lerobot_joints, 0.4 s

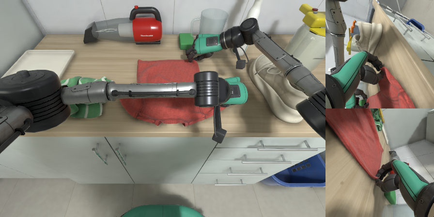R joints 71 25 -52 45 107 -61 -104, 695 -131 896, 48 23 -85, -9 97 22, 0, tips 16 42 121, 23 58 124, 6 57 123, -10 40 58, -21 40 53. L joints 77 9 -90 97 33 -50 9, 461 -202 898, 54 -4 -84, -10 99 -11, 5, tips 16 -39 122, 23 -59 124, 6 -59 124, -10 -40 60, -21 -40 54. Torso joints 249. Base. Head 0 46. Camera 131 0 1293, 60 0 -80, 0 -100 0
{"right_j1.pos": 70.6, "right_j2.pos": 25.0, "right_j3.pos": -52.2, "right_j4.pos": 45.2, "right_j5.pos": 106.8, "right_j6.pos": -61.5, "right_j7.pos": -104.4, "right_grip.pos": 0, "right_thumb_x.pos": 16.0, "right_thumb_y.pos": 42.0, "right_thumb_z.pos": 121.2, "right_index_x.pos": 22.6, "right_index_y.pos": 58.2, "right_index_z.pos": 123.7, "right_middle_x.pos": 6.1, "right_middle_y.pos": 56.8, "right_middle_z.pos": 123.5, "right_ring_x.pos": -9.7, "right_ring_y.pos": 40.3, "right_ring_z.pos": 58.2, "right_little_x.pos": -21.4, "right_little_y.pos": 40.2, "right_little_z.pos": 52.8, "left_j1.pos": 77.4, "left_j2.pos": 9.0, "left_j3.pos": -89.6, "left_j4.pos": 97.4, "left_j5.pos": 32.6, "left_j6.pos": -50.1, "left_j7.pos": 9.2, "left_grip.pos": 5, "left_thumb_x.pos": 16.0, "left_thumb_y.pos": -38.9, "left_thumb_z.pos": 121.8, "left_index_x.pos": 22.7, "left_index_y.pos": -58.9, "left_index_z.pos": 124.3, "left_middle_x.pos": 6.3, "left_middle_y.pos": -59.5, "left_middle_z.pos": 123.7, "left_ring_x.pos": -9.6, "left_ring_y.pos": -40.0, "left_ring_z.pos": 59.9, "left_little_x.pos": -20.8, "left_little_y.pos": -40.3, "left_little_z.pos": 54.4, "t1.pos": 248.6, "forward.pos": 0.0, "left.pos": 0.0, "turn_left.pos": 0.0, "pan.pos": 0.1, "tilt.pos": 45.9}

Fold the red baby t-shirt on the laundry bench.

{"right_j1.pos": 71.4, "right_j2.pos": 25.1, "right_j3.pos": -54.0, "right_j4.pos": 45.5, "right_j5.pos": 107.5, "right_j6.pos": -60.8, "right_j7.pos": -103.8, "right_grip.pos": 0, "right_thumb_x.pos": 15.9, "right_thumb_y.pos": 47.1, "right_thumb_z.pos": 119.8, "right_index_x.pos": 22.7, "right_index_y.pos": 55.0, "right_index_z.pos": 123.5, "right_middle_x.pos": 6.1, "right_middle_y.pos": 53.4, "right_middle_z.pos": 122.3, "right_ring_x.pos": -9.7, "right_ring_y.pos": 41.3, "right_ring_z.pos": 57.1, "right_little_x.pos": -21.4, "right_little_y.pos": 41.1, "right_little_z.pos": 51.1, "left_j1.pos": 76.5, "left_j2.pos": 11.3, "left_j3.pos": -89.4, "left_j4.pos": 99.1, "left_j5.pos": 31.6, "left_j6.pos": -47.1, "left_j7.pos": 8.9, "left_grip.pos": 7, "left_thumb_x.pos": 15.0, "left_thumb_y.pos": -35.5, "left_thumb_z.pos": 124.3, "left_index_x.pos": 23.7, "left_index_y.pos": -57.2, "left_index_z.pos": 125.1, "left_middle_x.pos": 6.3, "left_middle_y.pos": -58.2, "left_middle_z.pos": 125.5, "left_ring_x.pos": -9.6, "left_ring_y.pos": -40.0, "left_ring_z.pos": 66.4, "left_little_x.pos": -20.7, "left_little_y.pos": -39.2, "left_little_z.pos": 59.7, "t1.pos": 248.3, "forward.pos": 0.0, "left.pos": 0.0, "turn_left.pos": 0.0, "pan.pos": 0.1, "tilt.pos": 45.9}
